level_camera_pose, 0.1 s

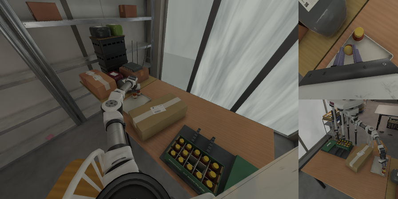R -145 584 780, -8 86 50, 99 0 14, 24. Base. Head -21 41. Camera 669, 0 66 75, 100 0 0
R464646445492586550599500514024 B500500500 E500500

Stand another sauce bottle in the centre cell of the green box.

R464643445492586551599500514021 E501500
